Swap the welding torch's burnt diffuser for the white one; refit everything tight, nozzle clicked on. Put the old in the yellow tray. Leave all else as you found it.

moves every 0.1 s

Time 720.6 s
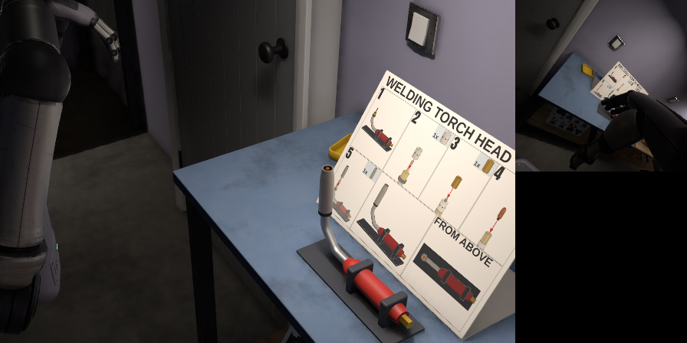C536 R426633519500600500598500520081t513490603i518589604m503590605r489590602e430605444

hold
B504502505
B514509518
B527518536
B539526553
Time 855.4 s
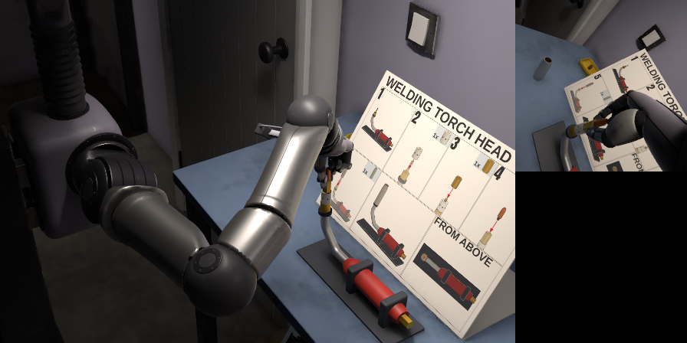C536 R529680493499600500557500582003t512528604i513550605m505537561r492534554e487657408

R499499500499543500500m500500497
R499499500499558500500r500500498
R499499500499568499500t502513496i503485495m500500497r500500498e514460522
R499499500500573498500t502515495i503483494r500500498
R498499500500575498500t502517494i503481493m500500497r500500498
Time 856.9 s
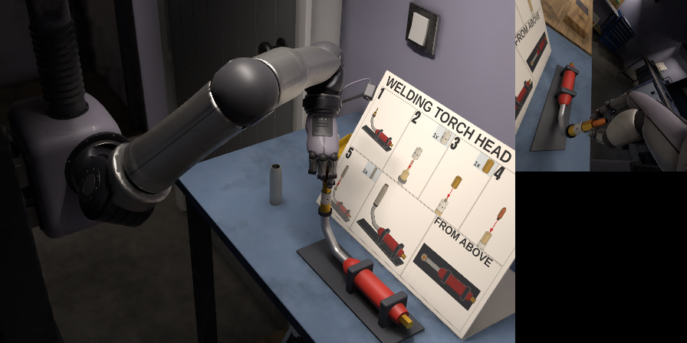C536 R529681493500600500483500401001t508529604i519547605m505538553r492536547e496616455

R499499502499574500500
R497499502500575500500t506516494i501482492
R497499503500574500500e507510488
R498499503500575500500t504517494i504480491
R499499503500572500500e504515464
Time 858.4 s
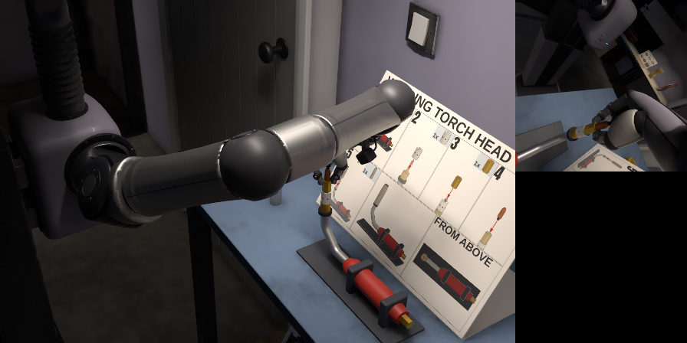C536 R528681493499600499415499553000t502529603i514546605m505538553r492536547e499631433

R502499503501524499500e495518476
R503499503501524498500e494519476
R503498503501524498500
R503498503500523498500e493516480
R503498503501517499500
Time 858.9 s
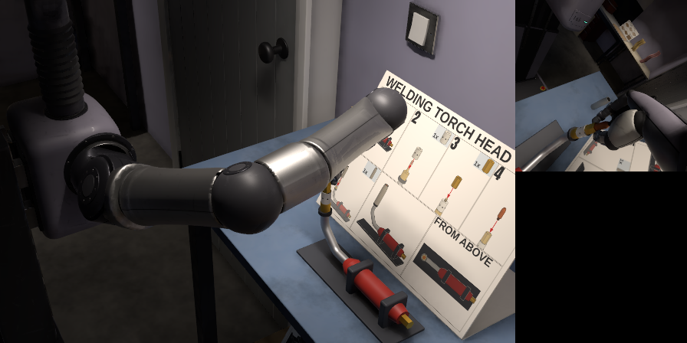C536 R528681493499600499436500577000t501530602i514546605m505538553r492536547e496637424

R503498503501510499500
hold
hold
R504498502
hold
R501500502500500500500
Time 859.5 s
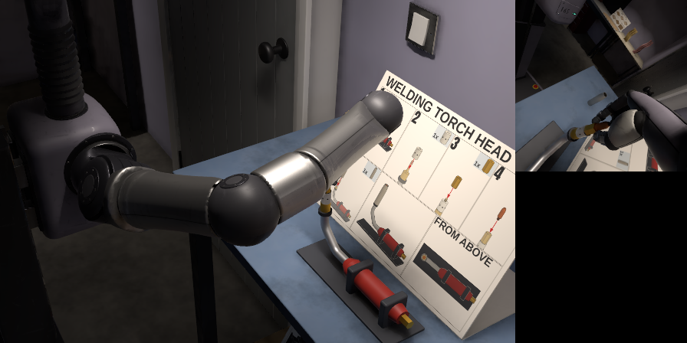C536 R528681493498600500443499582000t500530602i514545605m505538553r492536547e495639422

hold
hold
hold
R500500501500500500500
hold
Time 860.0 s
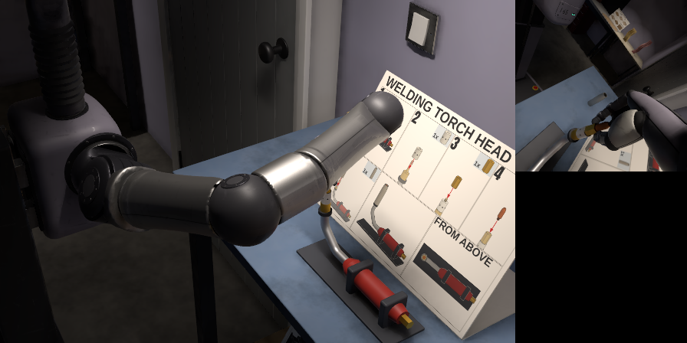C536 R528681493497600499444499583000t499529602i514544604m505538553r492536547e496639422

hold
hold
R500500501500500500500
hold
hold
hold
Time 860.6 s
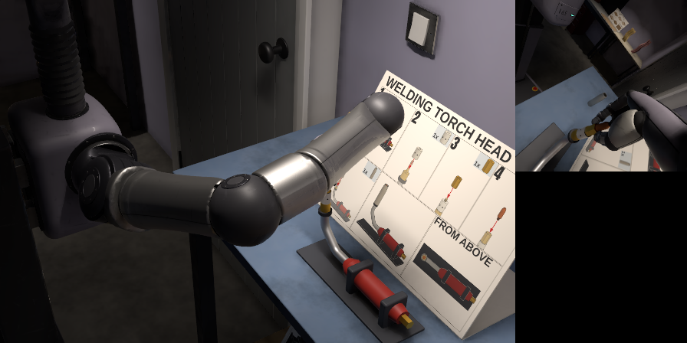C536 R528681493496600499445498583000t499529602i514544604m505538553r492536547e496640422

hold
Rt505509498i501492496
Rt500501500i500499500
Rt500499500i500501500
Rt500497500i500502500
Rt501496500i500503500
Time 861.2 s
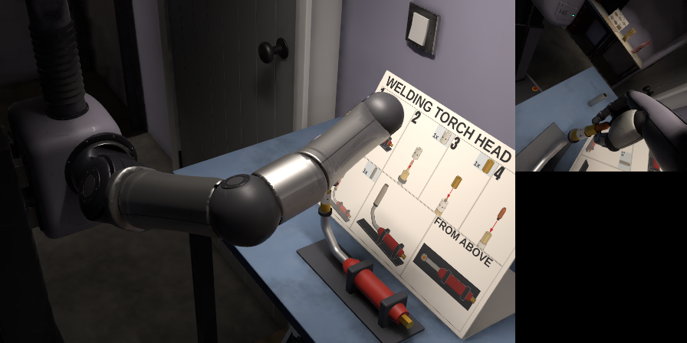C536 R528681493496600499444498583002t498527602i514546605m505538552r492536547e496640422

Rt504493501i499509500m500500502r500499502
Rt509493502i499512501m500499503r500499504
Rt510496502i498512500m500498508r500499504
Rt509499501i499505500m500499507r500499505
Rt506501501m500500511r500499504
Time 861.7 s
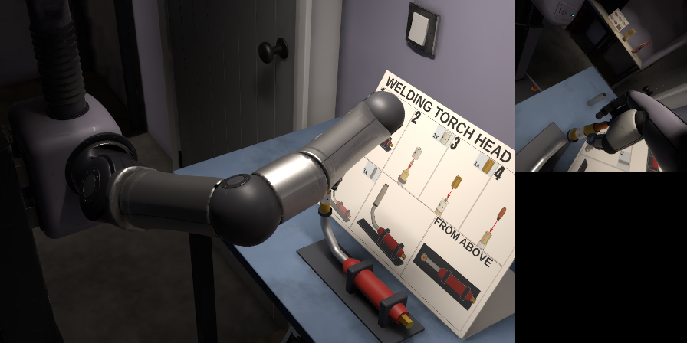C536 R528681493496600500444498583014t508520604i512559605m506536556r492535551e495639422

Rm500501510r500499504
R498502501t502500500m499501510
Rm499503510
Rt501500500i500500501m499503510
hold
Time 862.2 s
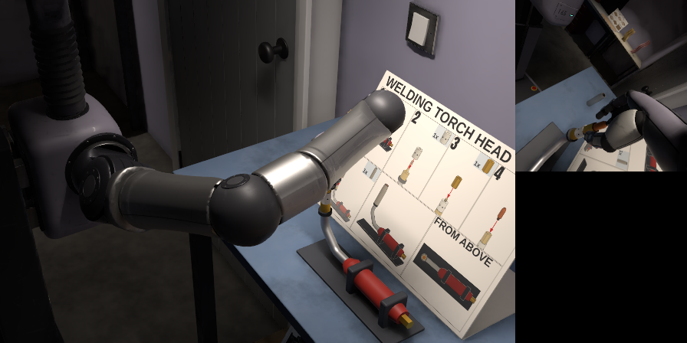C536 R528680493496600500445498583013t512521604i513558605m505535561r492534555e495639422

Rm500503509
Ri500499500m500502506
Rm500502505
R499500499500499499500t500501500i500498500m500501503
R500500500501489496500m500501502
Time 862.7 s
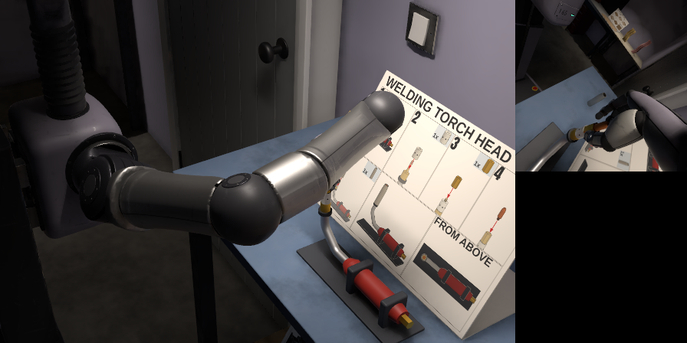C536 R528681493496600499444498583014t512521604i513558606m505539569r492534555e496639422

R502499500501477496500m499500500
R503499500501458497500m500499499
R502499501500443498500m500499498
R501499501500431499500m500498497
R500499501500426500500m500498497
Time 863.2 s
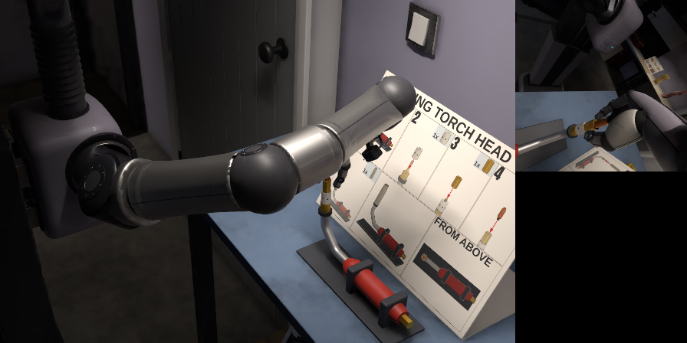C536 R529681493501600499410501543013t512522604i513556606m505538568r492534555e501635433

R499499501500424501500m500499497
R499499501500424501500m500499496
R498499501500424500500e503482538
R499499501499424500500m500499497e494474532
R498498501499424500500m501499497e484464528
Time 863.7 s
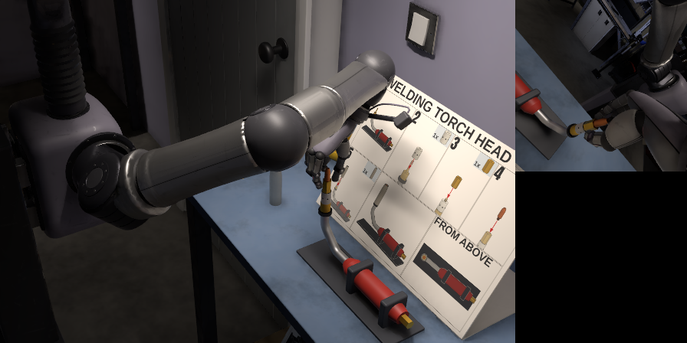C536 R529681493501600500421501438012t512522604i513556606m505537563r492534555e505630449

R499498501499424500500m501499497e475457523
R499498500499424500500e466453518
R499498499499424500500e464458506
R499498498498424501500m500499499
R500499498498424501500m500499500
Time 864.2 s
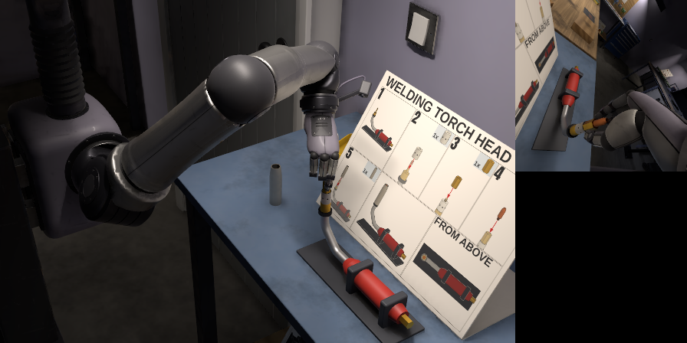C536 R529680493501600500511500401012t512522604i513556606m506536560r492534555e494615454

R500500499498424501500e488503454
R500500500499424500500m499500501
R499500502499424500500e498533432
R499499503500423500500e506559425
R499499503500424500500m500501501e509581424
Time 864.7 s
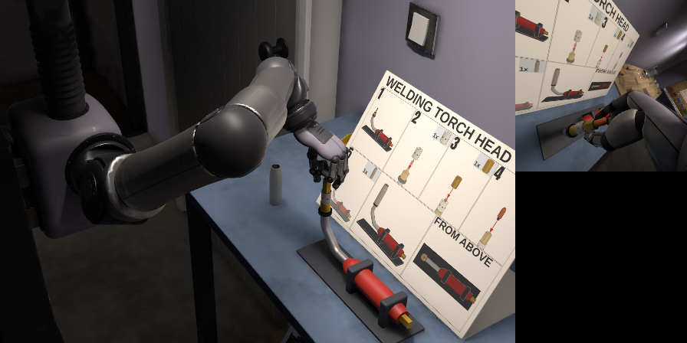C536 R529681493499600500590501457012t512522604i513556606m505536561r492534555e491621433

R500499501500424499500m500501501
R501499500500425498500m500501501e492585443
R501499501499425498500m500501502
R500499501499424498500
R500499501500426499500
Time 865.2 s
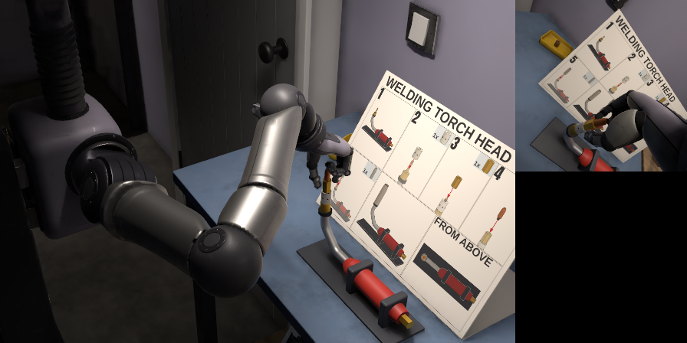C536 R529681493499600499585501553012t512522604i513556606m505537563r492534555e489651411

R501499501501444499500
R501499501501466498500m500500501
hold
R499499501500495499500m500500499
hold
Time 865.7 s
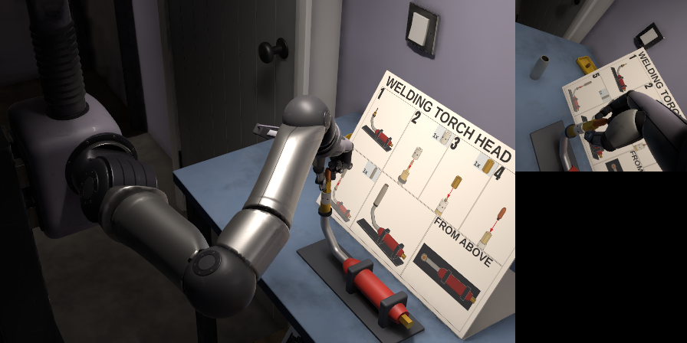C536 R529680493501600500557499582012t512522604i513556606m505537563r492534555e487658408

hold
Rt500503500i500495500
R499499501500501500500t500505500i500494500
Ri500493500
R499500501500502500500t500505500i501493500
Rt500505500i500496500
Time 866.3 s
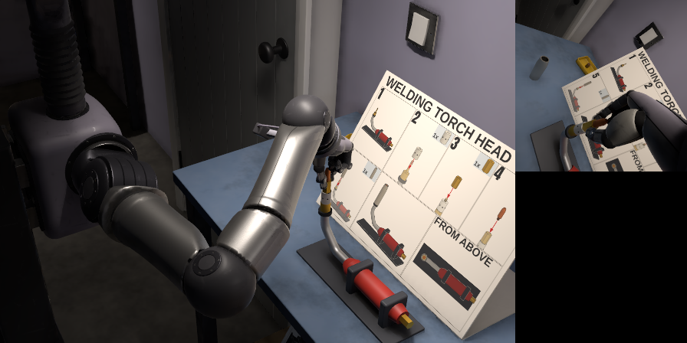C536 R529680493501600500558499581006t512526605i513551606m505537562r492534555e487658408

R499500501499502500500t501501500i501496499
R499500500499502500500t501507497i502489496m500500499r500500499
R499500501500505500500t502514495i503483493m500500497r500500497
R499500500500513500500t502518493i504480491
R499499500500523500500m500500497
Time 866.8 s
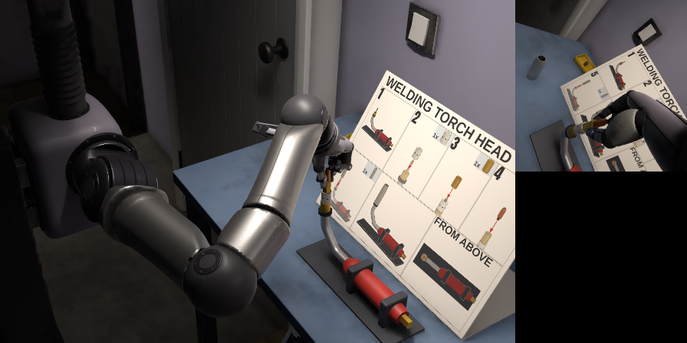C536 R530681493501600500563499578003t512527604i513548606m505537560r492534553e487658408

R499499500500527500500m500500497r500500498
R499499500500528500500r500500498
R499499500500526500500m500500497r500500498
R499499500500524500500
R499499500500524500500m500500498r500500498
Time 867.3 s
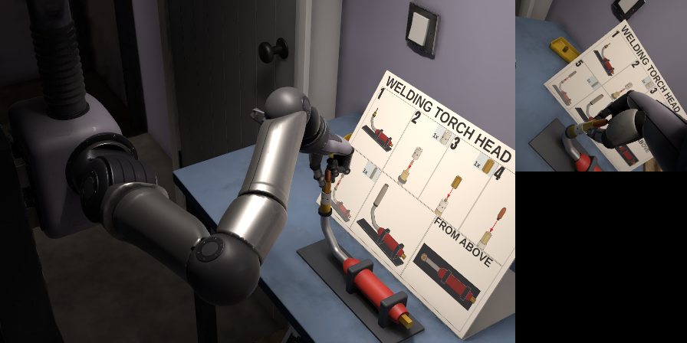C536 R530681493500600500584500555003t511528604i513548606m505537557r492534550e489654410

R499499500500523499500t504517494i503482492m500500498
R499499500500524499500
R499499500500523500500m500500498r500501498
R498499502500523500500
R498499502500522500500t508516494i494483492m500500498
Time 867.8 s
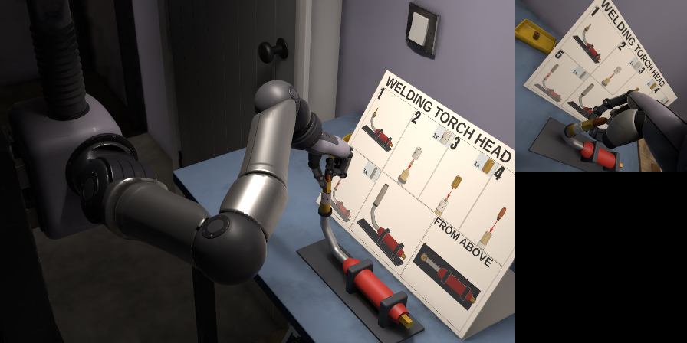C536 R530681492500600500597500526000t509530603i523545605m505537554r492534548e491647414

R498499502500516499500
Rt512515494i495482491r500501499
R499499500500504500500t513516494i501482492
Ri502483493
hold
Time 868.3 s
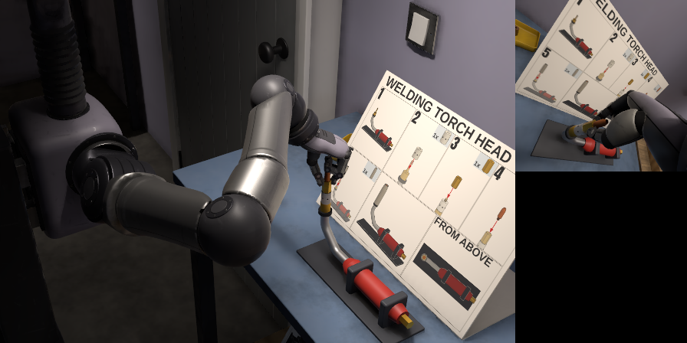C536 R530681493501600500600499509003t511527604i513548605m505537552r492536547e492643416

hold
R499499500500504500500
R499499501500507500500
R499499501500510500500
R498499501499510500500
